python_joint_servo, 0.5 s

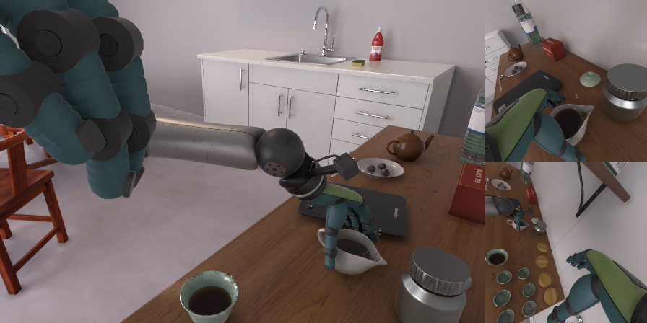R joints 75 15 -49 92 50 -96 33, 595 0 361, 0 0 -100, 91 42 0, 96, tips 15 -12 123, 21 106 124, 4 106 125, -13 107 122, -28 104 102. L joints 50 21 -23 43 7 -55 70, 770 396 43, 28 -20 -94, -56 -83 1, 96, tips 15 12 123, 21 -106 124, 3 -106 126, -12 -106 122, -28 -104 102. Camera 733 -75 408, -29 86 -42, 95 32 0
right.servo_j([1.313, 0.255, -0.861, 1.611, 0.872, -1.683, 0.577])
right.gripper.move(0.096)
right.move_thumb(0.015, -0.012, 0.123)
right.move_index(0.021, 0.106, 0.124)
right.move_middle(0.004, 0.106, 0.125)
right.move_ring(-0.013, 0.107, 0.122)
right.move_little(-0.028, 0.104, 0.102)
left.servo_j([0.874, 0.369, -0.405, 0.758, 0.125, -0.954, 1.221])
left.gripper.move(0.096)
left.move_thumb(0.015, 0.012, 0.123)
left.move_index(0.021, -0.106, 0.124)
left.move_middle(0.003, -0.106, 0.126)
left.move_ring(-0.012, -0.106, 0.122)
left.move_little(-0.028, -0.104, 0.102)

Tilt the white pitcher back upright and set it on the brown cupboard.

left.servo_j([0.857, 0.445, -0.407, 0.975, 0.184, -1.130, 1.212])
left.move_index(0.021, -0.105, 0.124)
left.move_middle(0.004, -0.106, 0.126)
